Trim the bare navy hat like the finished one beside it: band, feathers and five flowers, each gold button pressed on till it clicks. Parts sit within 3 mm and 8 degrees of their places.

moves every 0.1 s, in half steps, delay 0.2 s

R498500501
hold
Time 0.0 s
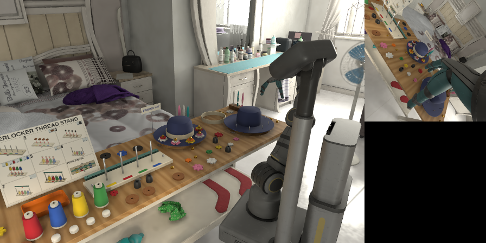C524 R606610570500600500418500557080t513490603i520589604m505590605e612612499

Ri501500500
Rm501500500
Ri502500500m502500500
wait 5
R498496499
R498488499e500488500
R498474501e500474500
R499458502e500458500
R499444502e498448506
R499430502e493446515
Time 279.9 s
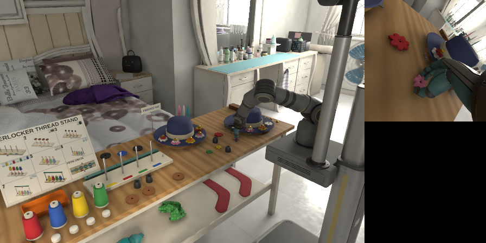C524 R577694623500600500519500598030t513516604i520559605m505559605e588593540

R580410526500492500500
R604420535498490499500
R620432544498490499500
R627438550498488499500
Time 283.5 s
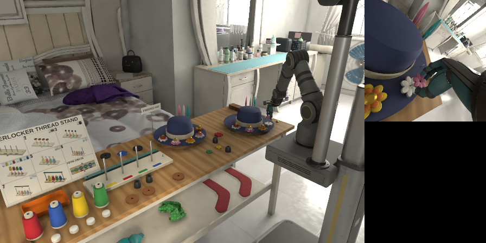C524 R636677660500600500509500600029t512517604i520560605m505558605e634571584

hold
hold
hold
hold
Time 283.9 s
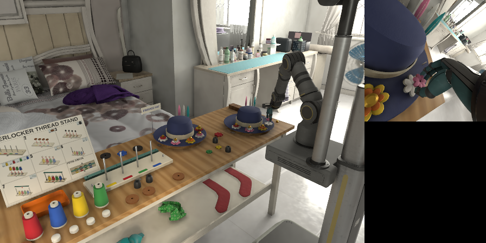C524 R636680661501600500511500599029t512517604i520560605m505558605e632573585

R501500498
hold
R501504498
R501508498
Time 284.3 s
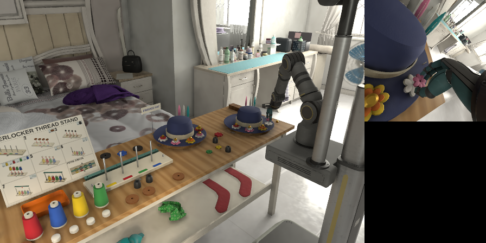C524 R636680660501600500511500599029t512517604i520560605m505558605e632573585

R500512500
R500514500
R500516500
R500516500
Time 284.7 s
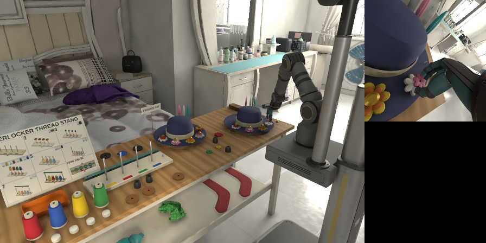C524 R636682660501600500511500599029t512517604i520560605m505558605e632574586

R500516500
R500514500
R502512501
hold
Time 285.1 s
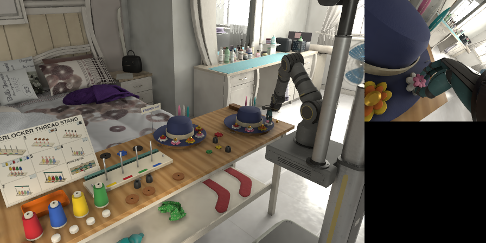C524 R636684660501600500511500599029t512517604i520560605m505558605e631575587

hold
hold
hold
R500500500499500502500t501507499i499495499m500498500
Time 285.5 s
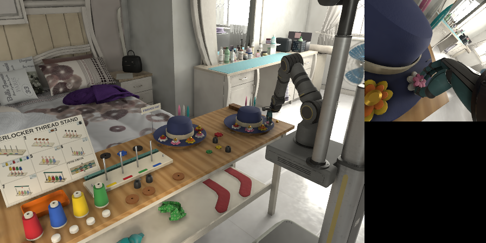C524 R637685660501600500511500599029t512517604i520560605m505558605e632576588

Rt499500500i500499500m500499500
Rt500499500i500501500m500501500
Rt500499500i500502500m500502500
Rt500498500i500502500m500503500
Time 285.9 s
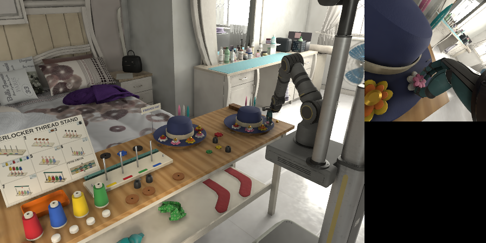C524 R637685660500600500511500599031t512515604i521561605m505558605e632575588

Rt500498500i500503500m500503500
Rt500496500i500506500m500506500
Rt501498500i499506500m500506500
Ri499505500
